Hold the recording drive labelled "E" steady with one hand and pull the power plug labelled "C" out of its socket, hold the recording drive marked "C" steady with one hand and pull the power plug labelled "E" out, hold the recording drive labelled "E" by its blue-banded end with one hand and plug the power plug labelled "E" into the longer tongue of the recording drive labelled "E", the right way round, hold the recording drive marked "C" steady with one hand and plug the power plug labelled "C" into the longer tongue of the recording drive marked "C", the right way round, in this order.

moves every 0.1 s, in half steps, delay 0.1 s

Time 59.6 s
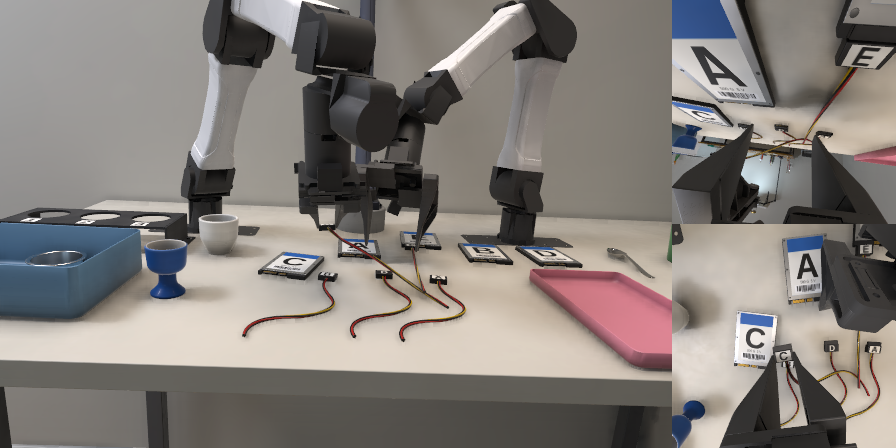C514 R491540413505594532600497494023 L514548428475573437596509472075

R429546453517530507500 L379504513500498497500
R432552459513526512500 L393510517503496497500
R441550469509520513500 L412514518507496496500
R451542477506516513500 L427516516510496496500
R463534488506512510500 L447516512
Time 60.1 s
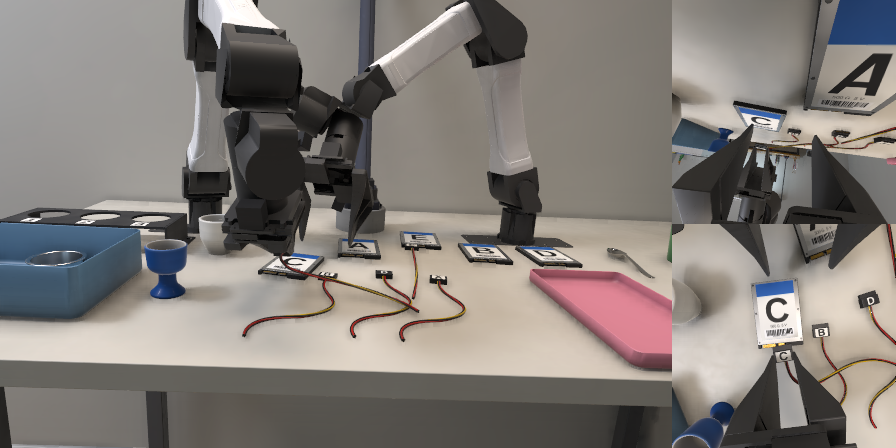C514 R478547403509592539596502473023 L489548430476574438596509473075

R473530497508508509500 L464518510506498498500
R483526502 L484520509
R490522504 L495520507504500499500
hold
hold
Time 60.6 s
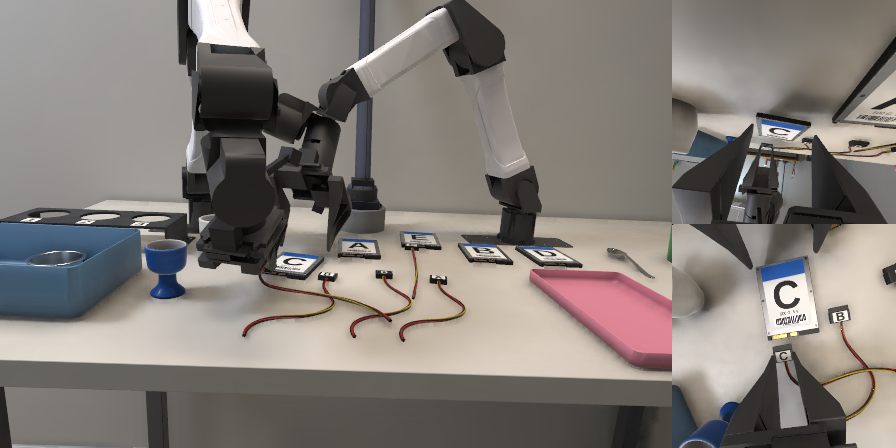C514 R473551401507591541595507469023 L483551431478577440597508475075

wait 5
R496512501503504500500 L497512497
R497514500504504499500 L495514491502502499500
R497516500504506499500 L498522491500502497500
R496518498 L501530492502502496500
R496518498503506500500 L502530493
